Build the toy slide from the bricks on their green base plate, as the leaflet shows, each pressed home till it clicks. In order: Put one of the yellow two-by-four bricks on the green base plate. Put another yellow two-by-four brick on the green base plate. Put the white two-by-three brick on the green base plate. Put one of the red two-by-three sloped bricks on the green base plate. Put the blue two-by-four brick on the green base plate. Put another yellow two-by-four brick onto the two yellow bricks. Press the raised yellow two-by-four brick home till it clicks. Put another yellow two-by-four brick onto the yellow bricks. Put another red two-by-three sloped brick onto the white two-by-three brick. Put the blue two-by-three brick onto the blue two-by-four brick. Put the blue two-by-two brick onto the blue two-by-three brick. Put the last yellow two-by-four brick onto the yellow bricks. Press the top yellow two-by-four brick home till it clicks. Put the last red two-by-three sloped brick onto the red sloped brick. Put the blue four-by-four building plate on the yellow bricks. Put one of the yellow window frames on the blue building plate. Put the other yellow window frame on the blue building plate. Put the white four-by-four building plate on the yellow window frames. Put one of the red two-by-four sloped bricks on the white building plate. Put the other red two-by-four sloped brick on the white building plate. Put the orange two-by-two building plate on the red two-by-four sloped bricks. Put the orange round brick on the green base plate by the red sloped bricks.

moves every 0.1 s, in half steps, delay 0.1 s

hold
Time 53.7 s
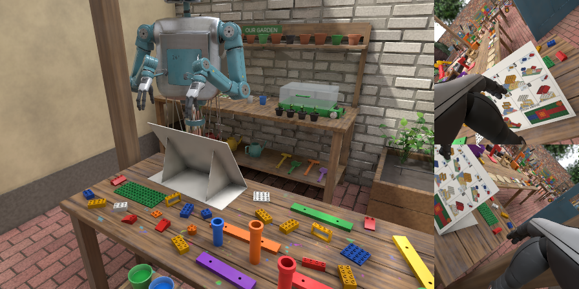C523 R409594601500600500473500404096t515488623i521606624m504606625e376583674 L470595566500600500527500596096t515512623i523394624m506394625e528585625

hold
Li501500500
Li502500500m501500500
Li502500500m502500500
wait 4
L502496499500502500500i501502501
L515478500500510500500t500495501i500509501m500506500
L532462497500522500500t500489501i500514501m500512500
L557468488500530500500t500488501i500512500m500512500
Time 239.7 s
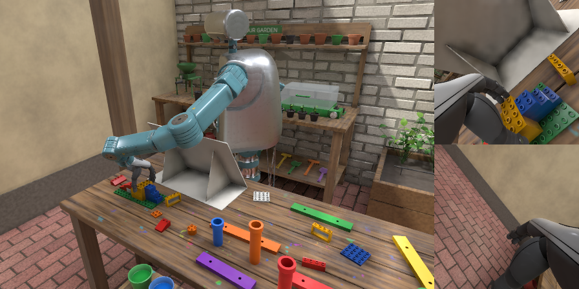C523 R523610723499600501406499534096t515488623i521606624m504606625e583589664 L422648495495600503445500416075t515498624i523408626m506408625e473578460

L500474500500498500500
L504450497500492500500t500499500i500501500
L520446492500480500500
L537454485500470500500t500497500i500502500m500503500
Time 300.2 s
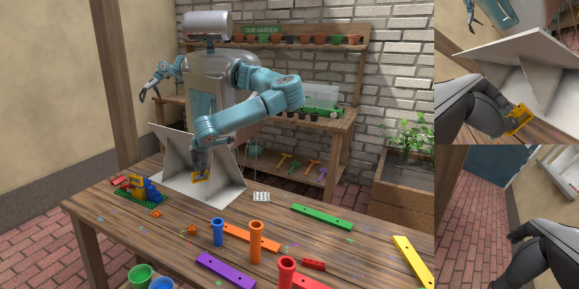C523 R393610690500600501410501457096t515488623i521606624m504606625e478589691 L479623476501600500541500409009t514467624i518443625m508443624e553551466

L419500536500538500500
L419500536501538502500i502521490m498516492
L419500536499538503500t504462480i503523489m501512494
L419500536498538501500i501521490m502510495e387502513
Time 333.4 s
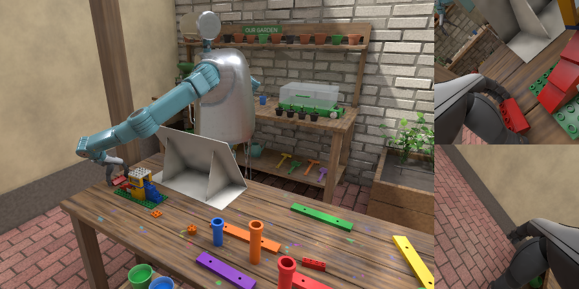C523 R488610741500600500405500530096t515488623i521606624m504606625e551589684 L384660526500600501445500416072t515497625i524409626m506410625e430583496

Lt500496500i500504500m500505500
Lt500496500i500504500m500505500
Lt500496500i500504500m500505500
Lt500501500i500504500m501500500
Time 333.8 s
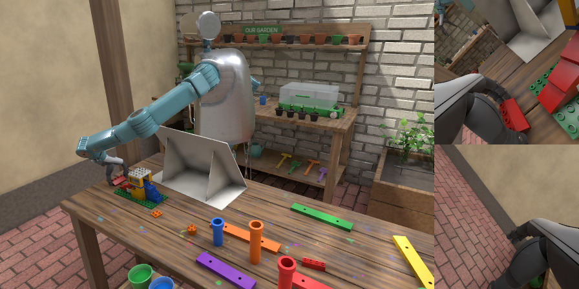C523 R488610741500600500405500530096t515488623i521606624m504606625e551589684 L384659526500600501445500416063t515493625i524414626m506416625e430583496

Li500504500m500499500
Li500504500
Lt500485499i499506499m500508498
Lt502468496i499512499m500515497
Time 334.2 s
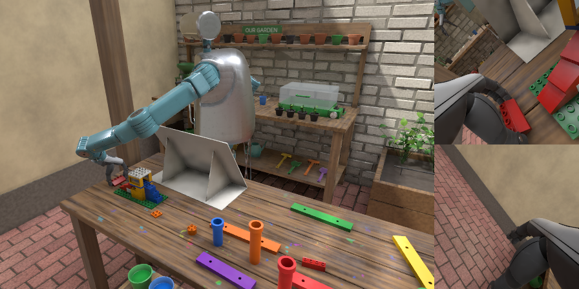C523 R488610741500600500405500530096t515488623i521606624m504606625e551589684 L384659526500600501445500416062t515494624i524418626m506416625e430583496

L500496500t503457490i498518497m499520495
L504476497i498519497
L508452493t503458489i498522496m499522494
L525438480e524462445
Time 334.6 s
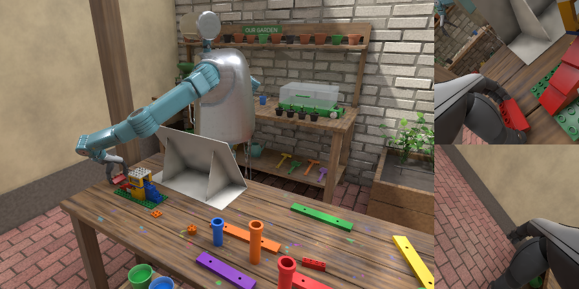C523 R488610741500600500405500530096t515488623i521606624m504606625e551589684 L385656526500600500445500416057t515490624i523418625m506418625e431582494

L540434465
L554436452
L561438449
L559436448
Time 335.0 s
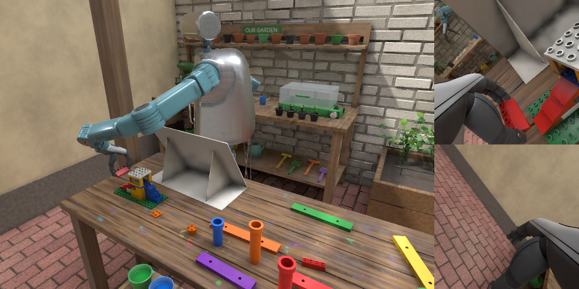C523 R488610741500600500405500530096t515488623i521606624m504606625e551589684 L394643518499600500445500416057t516490625i523418625m506418625e439574481

L555432451
L553428454
L553432454
L561452449
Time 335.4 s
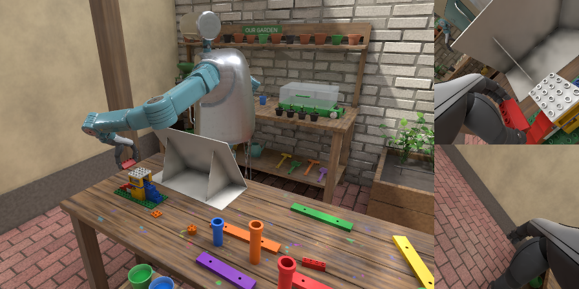C523 R488610741500600500405500530096t515488623i521606624m504606625e551589684 L406628508499600500445500416057t516490625i523418625m506418625e452566469

L567474446
L564492447
L555504455
L535516471
